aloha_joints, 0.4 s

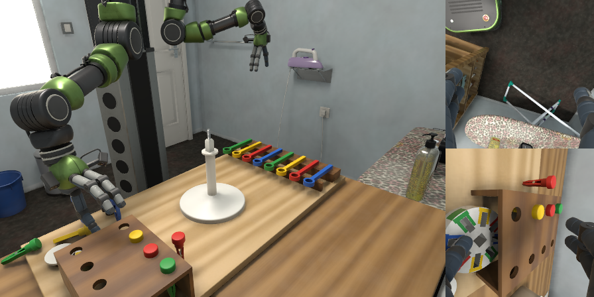R joints 79 0 79 10 -74 -69, 277 -614 113, 76 -18 -63, 61 -13 78, 110, tips 0 -66 144, 12 61 147, -12 62 146. L joints 21 -19 126 -33 -85 -125, 329 382 260, 0 0 -100, 17 99 0, 126, tips 0 75 145, 12 -74 147, -12 -74 147. Torso joints 842. Base. Camera 655 -944 449, -34 85 -41, 93 36 -3
[0.371, -0.326, 2.203, -0.584, -1.485, -2.176, 1.00, 0.000, 0.075, 0.145, 0.012, -0.074, 0.147, -0.012, -0.074, 0.147, 1.381, 0.009, 1.374, 0.182, -1.300, -1.201, 0.88, 0.000, -0.066, 0.144, 0.012, 0.061, 0.147, -0.012, 0.062, 0.146, 0.842, 0.000, 0.000, 0.000]

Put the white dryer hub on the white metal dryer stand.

[0.373, -0.326, 2.204, -0.583, -1.485, -2.178, 1.00, 0.000, 0.075, 0.145, 0.012, -0.074, 0.147, -0.012, -0.074, 0.147, 1.354, -0.028, 1.498, 0.120, -1.363, -1.196, 0.95, 0.000, -0.073, 0.143, 0.012, 0.062, 0.147, -0.012, 0.062, 0.146, 0.841, 0.000, 0.000, 0.000]
